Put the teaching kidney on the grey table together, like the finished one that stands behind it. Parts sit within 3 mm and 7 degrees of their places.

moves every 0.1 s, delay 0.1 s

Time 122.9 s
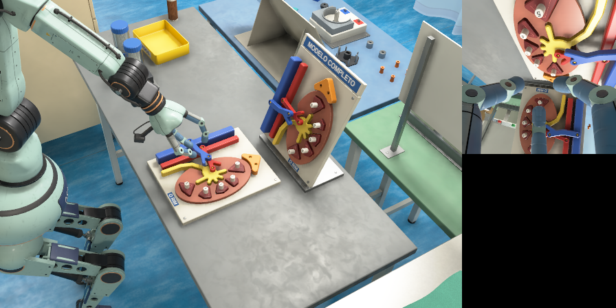C547 R479739478557581491519497598040t500472646i524514647m476514647e369645504

hold
hold
hold
hold
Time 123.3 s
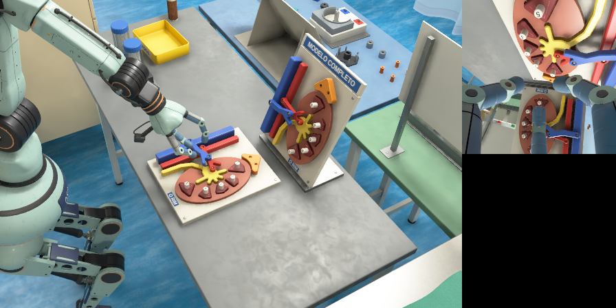C547 R479739478557582491519497598040t500472646i524514647m476514647e370645504

hold
hold
hold
hold
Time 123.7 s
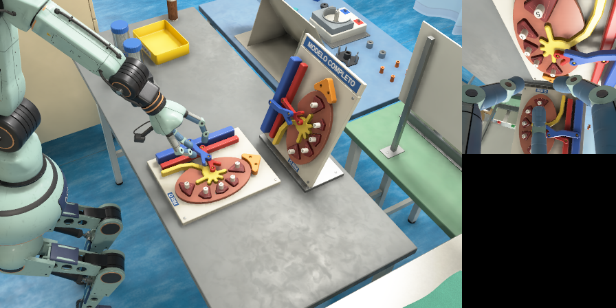C547 R479739478557582491519497598040t500472646i524514647m476514647e370645504

done
